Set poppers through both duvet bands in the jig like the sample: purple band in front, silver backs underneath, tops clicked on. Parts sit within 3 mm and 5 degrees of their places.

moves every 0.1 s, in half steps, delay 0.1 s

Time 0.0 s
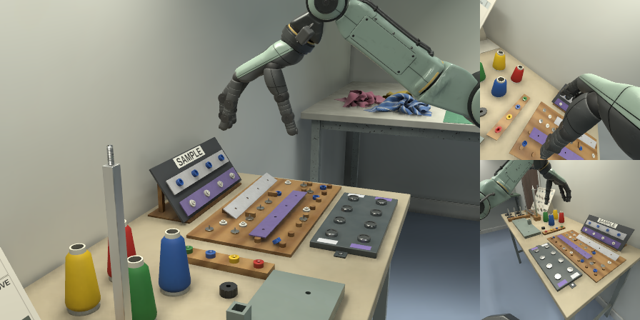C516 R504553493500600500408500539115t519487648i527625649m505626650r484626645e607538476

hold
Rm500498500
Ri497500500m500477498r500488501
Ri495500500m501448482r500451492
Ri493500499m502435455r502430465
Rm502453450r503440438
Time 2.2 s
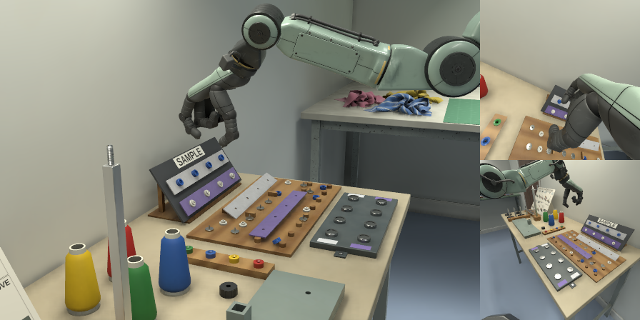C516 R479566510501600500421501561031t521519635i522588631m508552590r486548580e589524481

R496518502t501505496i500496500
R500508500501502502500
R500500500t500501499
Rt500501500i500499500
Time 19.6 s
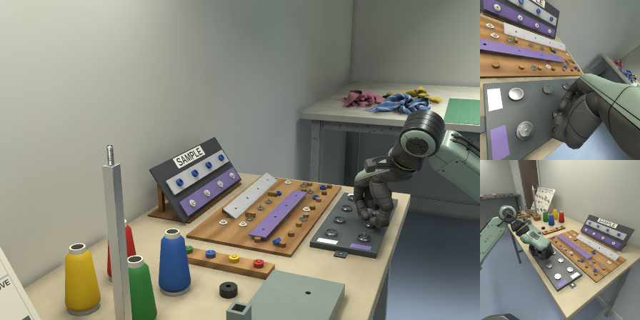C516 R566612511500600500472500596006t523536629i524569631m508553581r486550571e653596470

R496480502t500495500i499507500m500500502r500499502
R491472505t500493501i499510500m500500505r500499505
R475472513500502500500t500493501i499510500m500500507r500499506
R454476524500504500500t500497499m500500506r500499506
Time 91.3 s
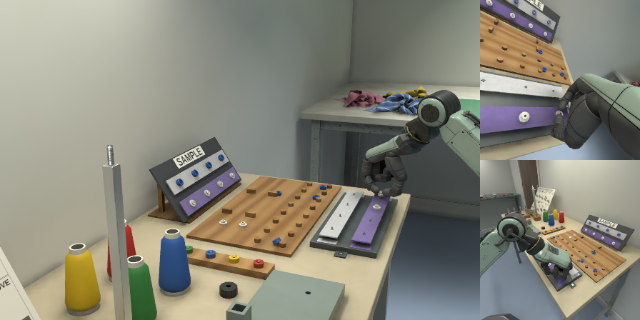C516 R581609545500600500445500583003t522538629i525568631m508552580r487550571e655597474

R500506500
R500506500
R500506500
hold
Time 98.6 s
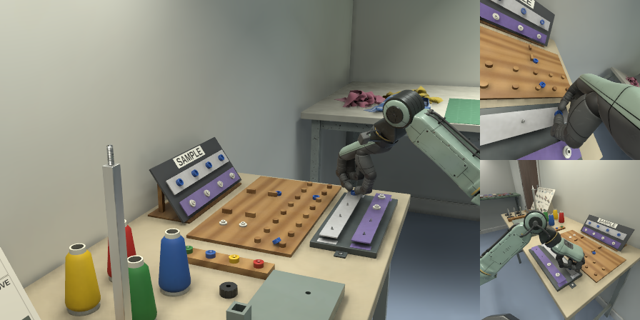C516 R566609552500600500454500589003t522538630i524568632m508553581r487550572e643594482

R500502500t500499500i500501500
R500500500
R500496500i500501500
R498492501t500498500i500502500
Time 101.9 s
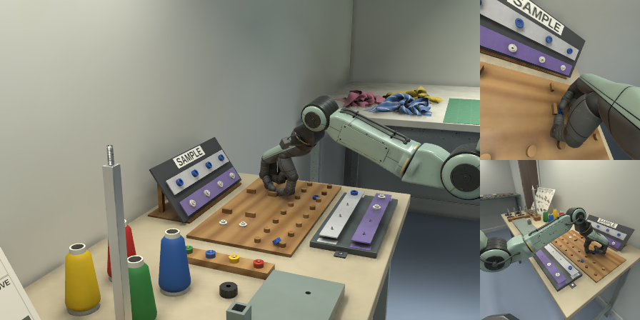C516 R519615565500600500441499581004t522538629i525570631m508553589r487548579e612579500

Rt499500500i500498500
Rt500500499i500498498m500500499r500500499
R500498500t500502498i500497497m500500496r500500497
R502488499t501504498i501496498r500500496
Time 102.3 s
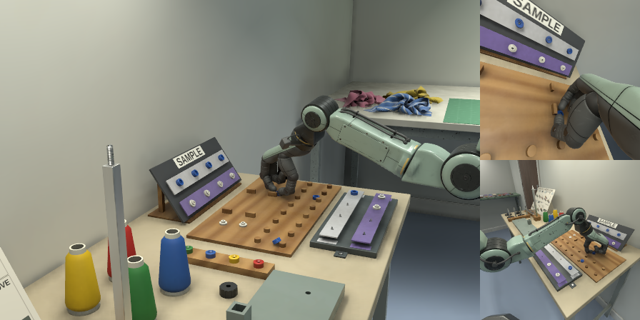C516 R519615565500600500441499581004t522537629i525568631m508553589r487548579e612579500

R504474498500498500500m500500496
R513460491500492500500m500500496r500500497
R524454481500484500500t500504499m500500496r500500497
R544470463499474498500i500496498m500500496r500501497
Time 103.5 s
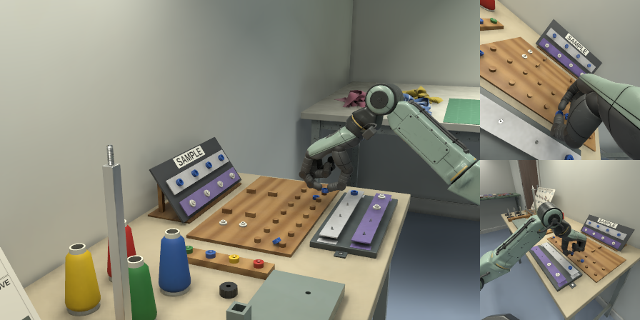C516 R547605543500600501407499537003t523538629i524568631m508553580r487550572e634591490

R551504460497476499500
R536510470499484498500
R522512482499490498500
R509508491
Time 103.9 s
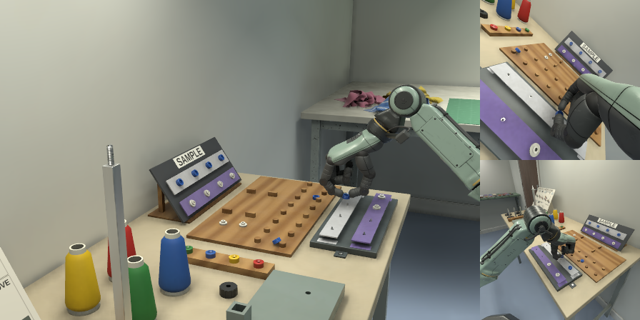C516 R557606535499600501402499521003t523538629i524568631m508553580r487550572e643594485

hold
R500502500
hold
hold
hold
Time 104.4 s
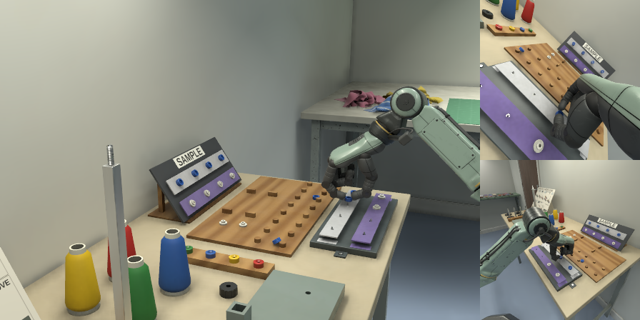C516 R558607534500600500402500520003t523538629i524568631m508553580r487550572e644594484

R498504501
R498508501
R499510498
R499508498
R500506500
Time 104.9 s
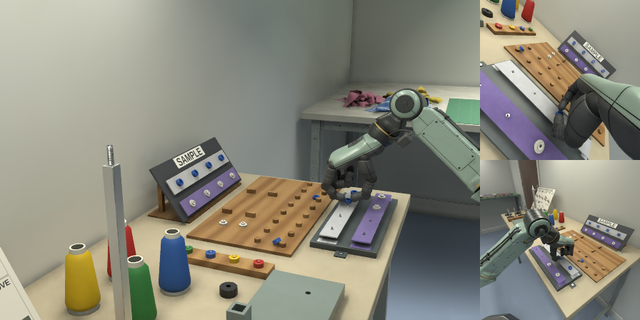C516 R557608534500600500402500520003t523538629i524568631m508553580r487550572e644594484

R500506500
hold
hold
R500502500t500503499i501497499
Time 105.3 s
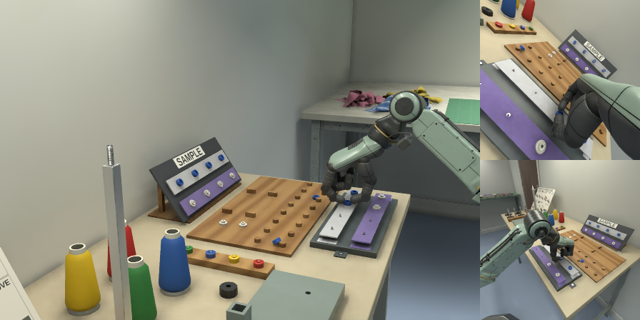C516 R557609534500600500402500520003t523538629i524568631m508553580r487550572e644594484

Rt500501500i500499500
Rt500499500i500501500
R500500500
R500498500t500498500i500501500
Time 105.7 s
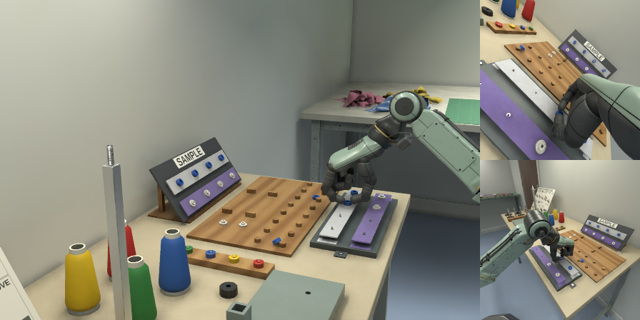C516 R557610534500600500402500520004t522538629i524568631m508553580r487550572e644594484

R499492503t500498500i500502500m500500501
R497484506t500496500i499508500m500500505r500499504
R490478515500496500500t500493501i499510500m500500507r500499506
R480482531499488498500t500492500i498511499m500500507r500499506
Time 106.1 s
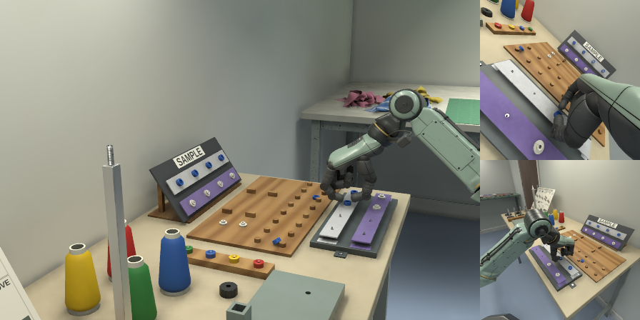C516 R557608535500600500402500520008t522535629i524571631m508553582r487550572e643594484

R471490544499478498500t500495499r500499504
R468496551500472500500t500499499m500500502
R468498551500468500500t500502500m500500501
R470500550500468500500m500500501r500500501
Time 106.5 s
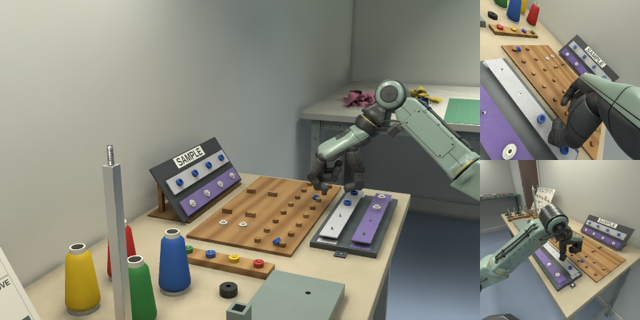C516 R551605543501600500400501505020t522528628i523582630m508553588r487548579e635590494

R470502547500468500500
R473508543499470503500
R475514538499476503500
R483520524500484500500
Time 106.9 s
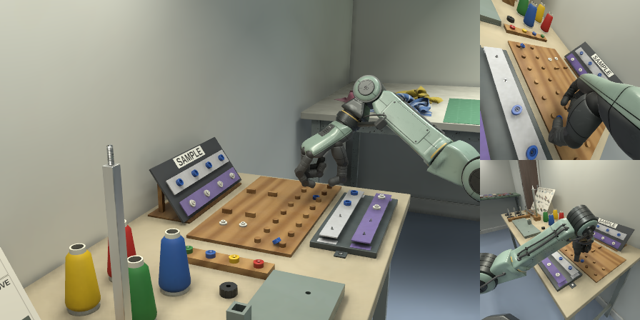C516 R545606554501600499402500481018t522530629i523582630m508552589r487548580e626583507

R494520510502490499500
R498512501501494502500
R500502500501498502500
hold
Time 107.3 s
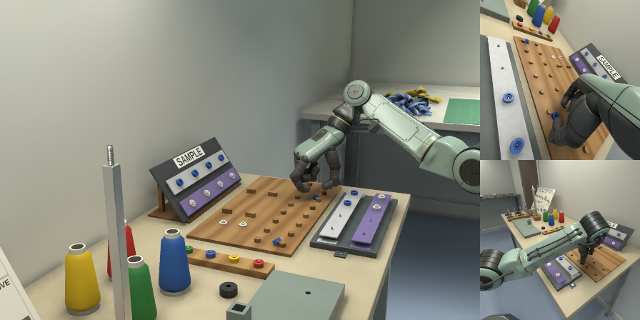C516 R542610557500600499404500471018t522530629i523582630m508552589r487548580e624580510

hold
hold
R500510500t500503500i500497500
R500520500t500504500i501495500
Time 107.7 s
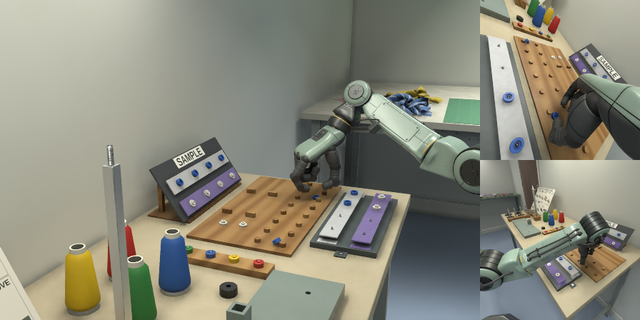C516 R542610557500600500404500471018t522530629i523582630m508552589r487548580e624580510

R500522500t500504500
R500518500t500503500i501495500
R500510500i500495500
R500504500t500502500
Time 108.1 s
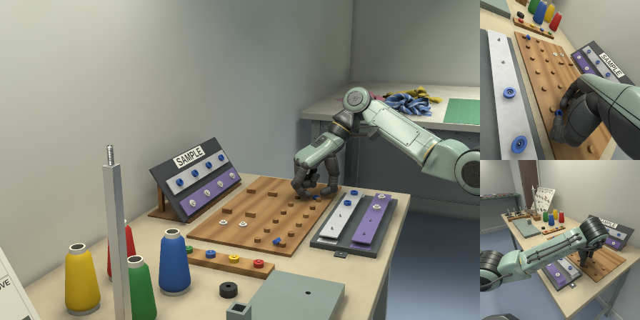C516 R542615557500600500404500471010t522535629i524576630m508552589r487548580e625581510

Rt500502500i500495500
Rt500503500i501495500
Rt500503500i501495500
Rt500503500i501495500
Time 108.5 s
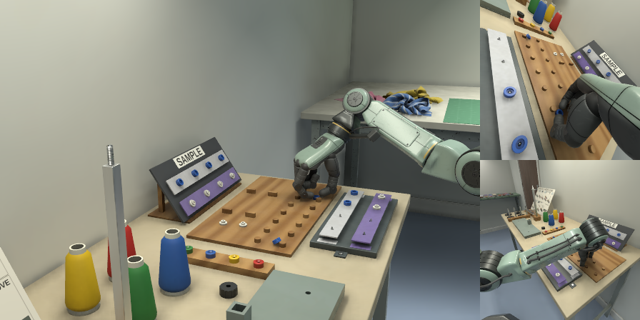C516 R542615557500600500404500471005t523538629i524570630m508552589r487548580e625581510

Rt500500499i500498500
Rt500501499i500498499m500500499r500500499
R500500500t500502498i500498498m500500496r500500497
R500490500t500504498i500496498r500500496
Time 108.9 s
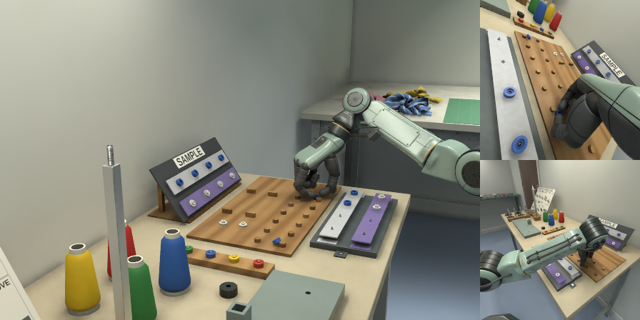C516 R542615557500600500404500471004t522538629i524569631m508552589r487548579e625581510

R501476497t500504499m500500496
R502462487m500500496r500500497
R503458476m500500496r500500497
R508468451m500500496r500501497
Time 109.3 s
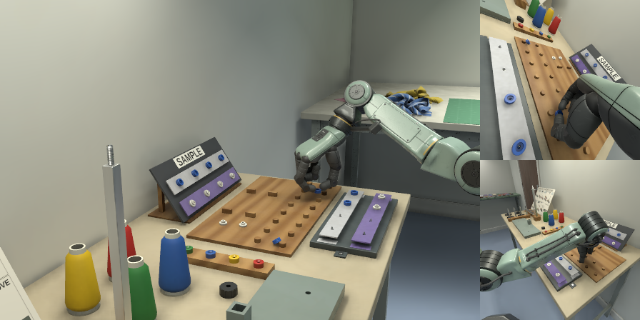C516 R543608555500600500404500472004t522538629i524569631m508553583r487548574e624581509

R513484426
R515494408
R517498403r500501499
R517500408
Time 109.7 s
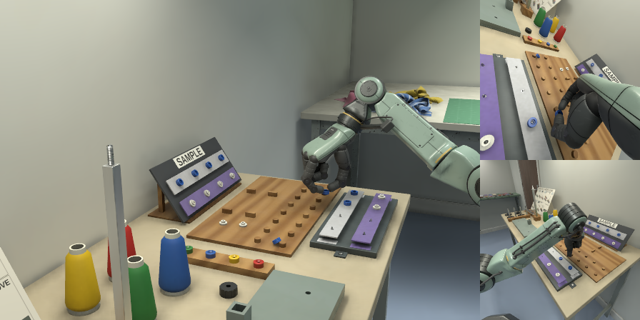C516 R546605539500600500404500472004t522538629i524569631m508553580r487549572e628586501

R515502416
R513504430
R511504444
R507508462
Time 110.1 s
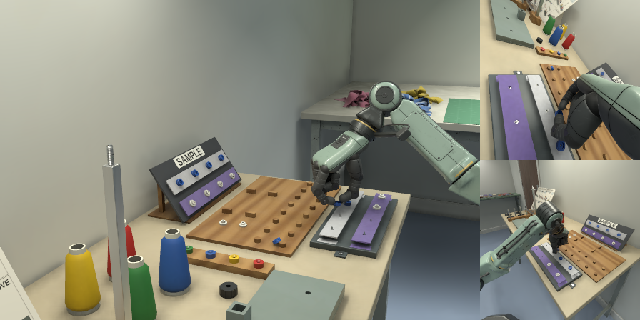C516 R549606521500600500404500472004t522538629i524569631m508553580r487550572e634591490

R502512478
R502508490
hold
hold
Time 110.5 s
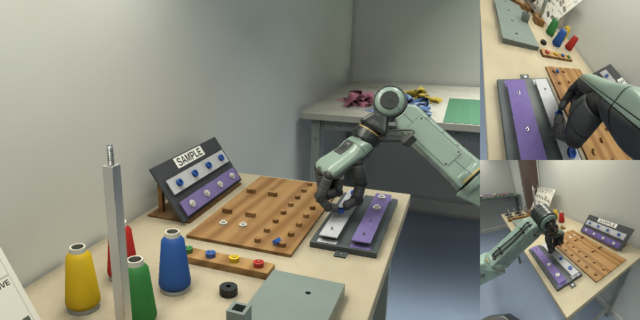C516 R550607517500600500404500471004t522538629i524569631m508553580r487550572e637592486

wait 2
R498506501
R498510501
R499510498
R499508498
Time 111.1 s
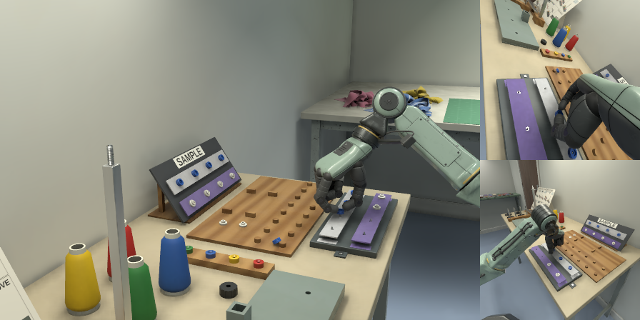C516 R549608517500600500404500471004t522538629i524569631m508553580r487550572e638593486

R500506500
R500506500
hold
hold
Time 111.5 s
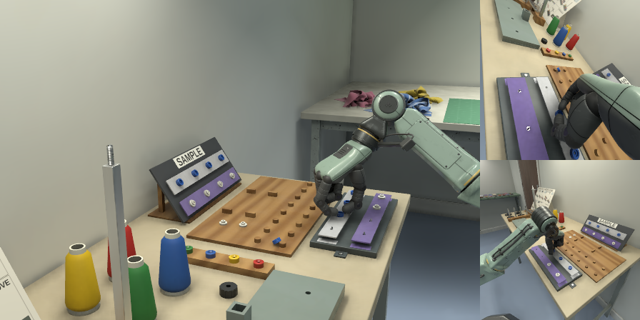C516 R549610517500600500404500471004t522538629i524569631m508553580r487550572e638593486

hold
R500504500t500502499i500498499
Rt500499500i500501500
hold
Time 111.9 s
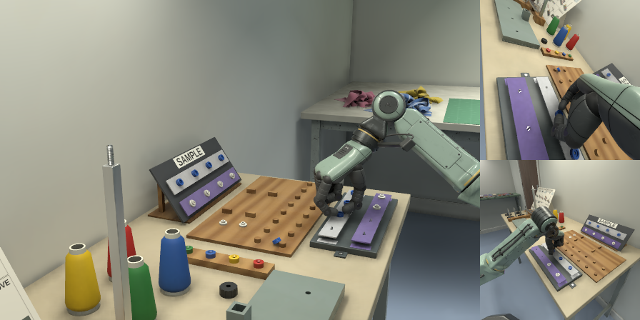C516 R549610517500600500404500471004t522538629i524569631m508553580r487550572e638593486

R500502500t500499500i500501500
R500496500t500498500i500502500
R500492500t500497500i500502500
R493484499t500495500i499507500m500500502r500499502
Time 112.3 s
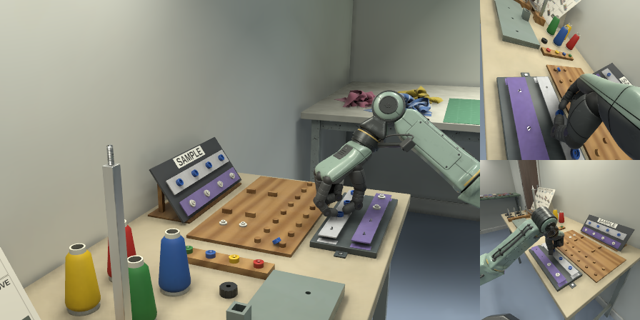C516 R549610517500600500404500471006t522537629i524570631m508553580r487550572e638593486

R482478500t500493500i498510500m500500506r500499505
R464482501t500494501i498510500m500500507r500499506
R447490498t500497500i499506500m500500506r500499505
R429494499500502500500t501500500m500500504
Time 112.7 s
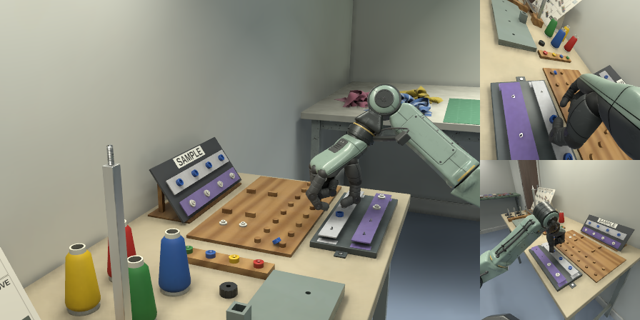C516 R545606517500600500404500471017t522529629i523580631m508552585r487549576e634591488

R416498499t500501500r500500502
R409498498501500502500t500501500
R404498498
R402500499
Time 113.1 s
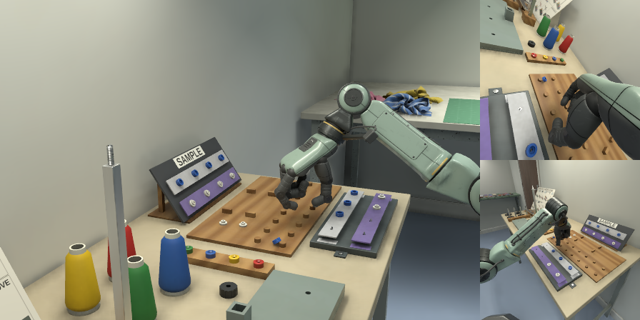C516 R528605517501600500404501472019t522529629i523582631m508552589r487549579e621586492

R404500498
R411500499
R420500499502502504500
R436510499
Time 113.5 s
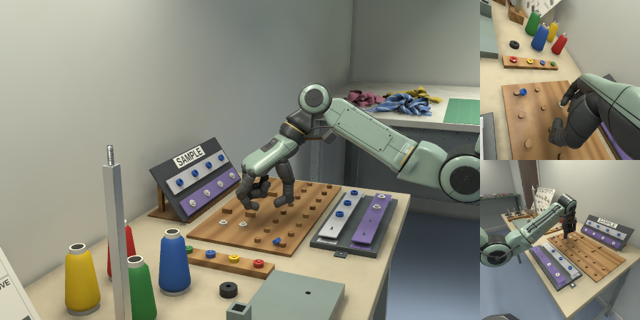C516 R507606516501600500404501472018t522530629i523582631m508552589r487549580e607577495

R454520499
R473524501
R489522501
R498514501
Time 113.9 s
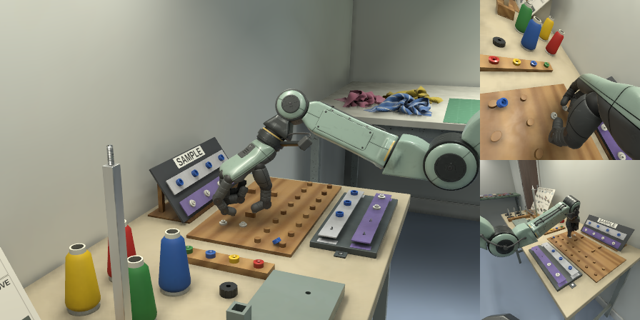C516 R496609516501600500404501472018t522530629i523582631m508552589r487549580e600572496

hold
hold
hold
hold
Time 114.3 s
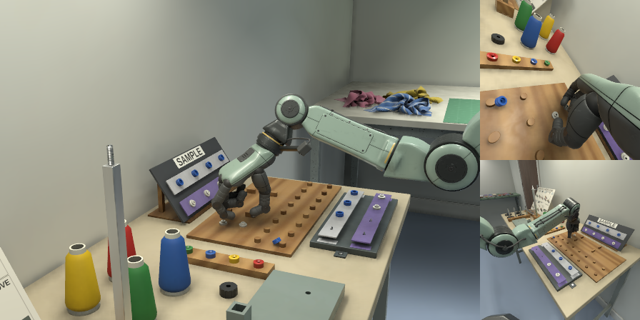C516 R496611516500600501404500472018t522530629i523582631m508552589r487549580e600573495

R500510500t500504500i500496500
R499518498t500505500i501495500
R499520498i501495500
R500516500t500503500i501495500
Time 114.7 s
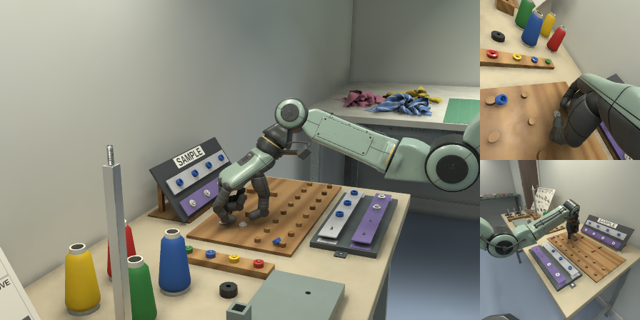C516 R496613516500600501404500472013t522533629i523578631m508552589r487549580e601573495

R502510499i500495500
R500504500t500502500i500495500
R500502500t500503500i500495500
Rt500503500i501495500
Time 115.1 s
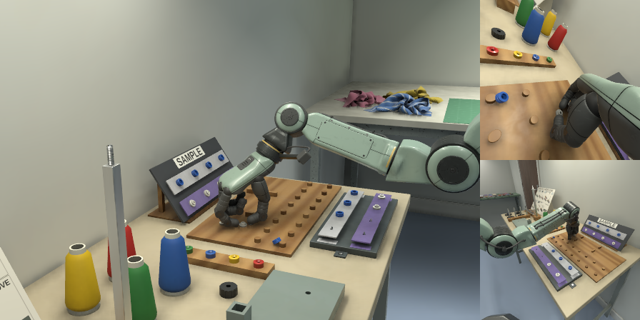C516 R496615516500600500404500472007t522536629i524573631m508552589r487549580e601573495

Rt500503500i501495500
Rt500503500i501495500
Rt500500499i500499499
Rt500502498i500497498m500500498r500500498
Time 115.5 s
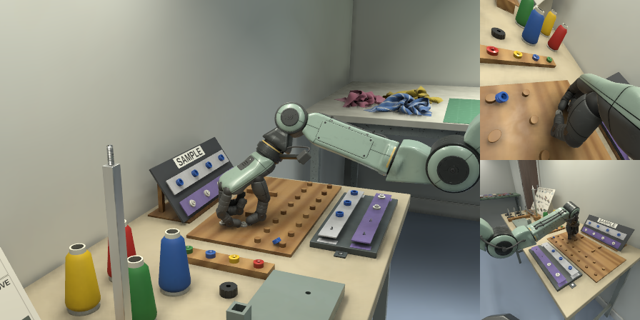C516 R496615516500600501404500472003t522538630i525568632m508552589r487549580e601573495

R500500500m500500496r500500496
R500488500t501504498i501496498
R502474499i501496499m500500496r500500496
R510460497500498500500m500500496r500500497
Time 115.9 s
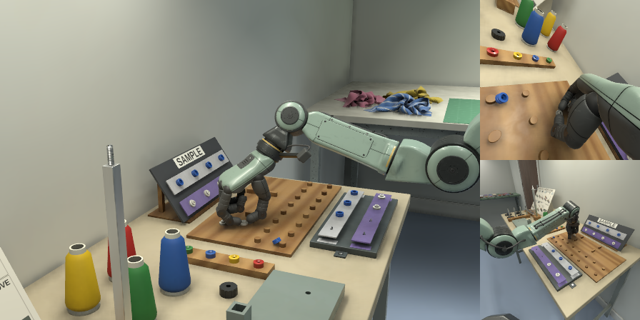C516 R496614516500600501404500472004t522537629i525568631m508552586r487549576e601573495

R523452492500494500500m500500496r500500497
R551464480499490498500
R577482471499488498500m500500498r500501498
R591494466499486498500
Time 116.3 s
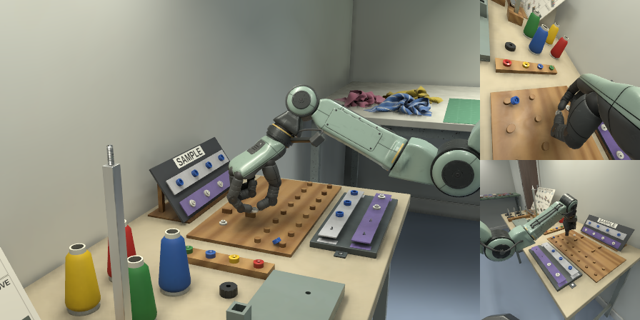C516 R504605513500600501405500467004t522538629i525568631m508553581r487549572e604575495

R597500465499484498500
R599502464499482498500
R598502462499482498500
R598502462498482496500
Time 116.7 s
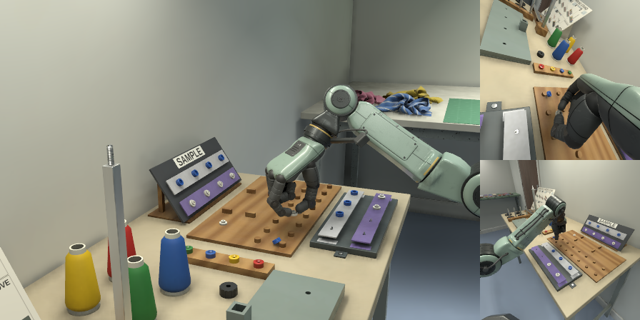C516 R527605504499600501411499455004t522538629i525568631m508553580r487550571e622587488

R599502464498482496500
R595502466498484496500
R586502466498486496500
R573504471499490498500
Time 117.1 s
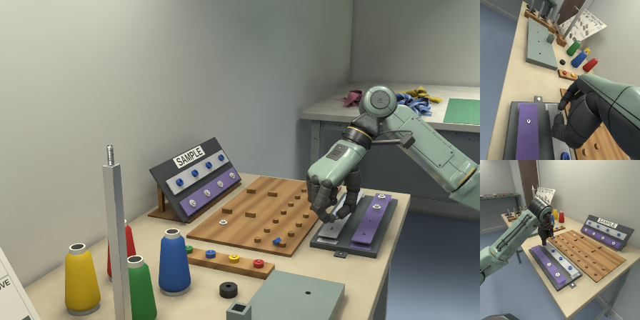C516 R548605496499600501417500445004t522538629i525568631m508553580r487550571e635593483

R559508478499492498500
R540512486
R521514493499496498500
R510512497
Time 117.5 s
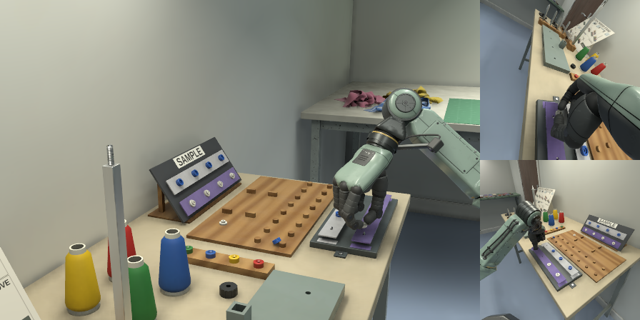C516 R557607493499600500419500442004t522538629i525568631m508553580r487550571e642595479

hold
R500500500499500498500
hold
hold
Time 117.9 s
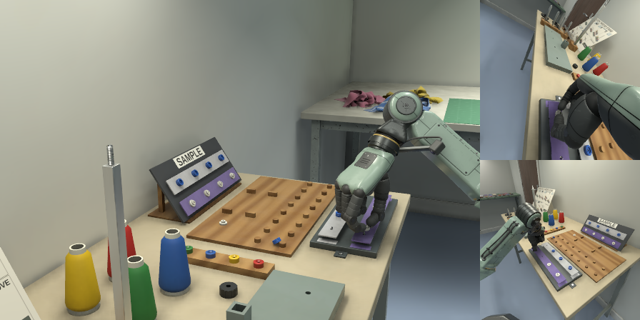C516 R558608493500600500419500441004t522538629i525568631m508553580r487550571e643595479

hold
R497504499
R497510499
R500510500
R500508500
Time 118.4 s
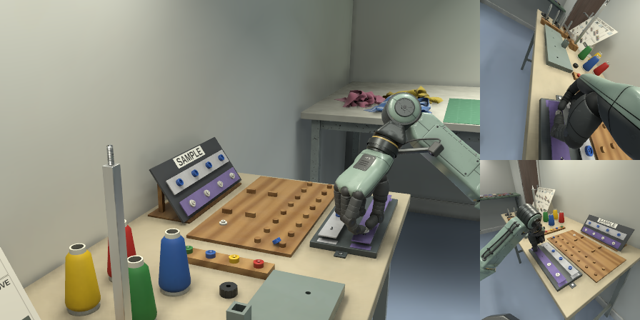C516 R557609493500600500419500441004t522538629i525568631m508553580r487550571e644595479

R500506500
R500506500
hold
hold
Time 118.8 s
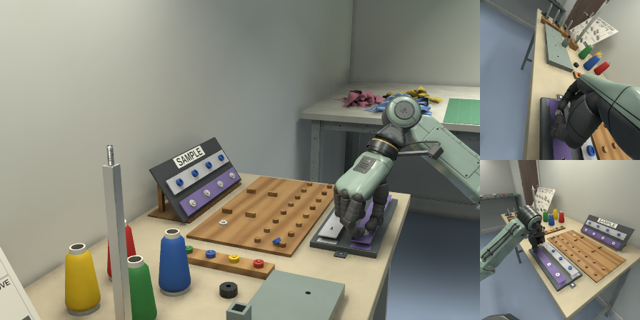C516 R557610493500600500419500441004t522537629i525568631m508553580r487550571e644595478

Rt501503499i500497498
R500504500t500501500i500499500
Rt500499500i500501500
R502500499
